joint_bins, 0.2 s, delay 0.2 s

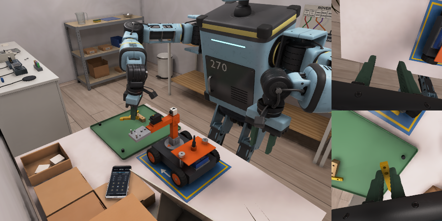R joints 109 32 -109 96 -93 78 -68, 496 -183 971, 7 -12 -99, 75 66 -3, 13. L joints 104 72 -88 125 92 -93 52, 362 335 1048, 0 1 -100, -2 -100 -1, 42. Torso joints 495. Base. Camera 945 579 1517, -55 -66 -51, -76 65 -2

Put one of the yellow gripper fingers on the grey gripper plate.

129 103 138 92 135 132 73 1 128 128 128 128 128 128 128 98 128 128 128 128
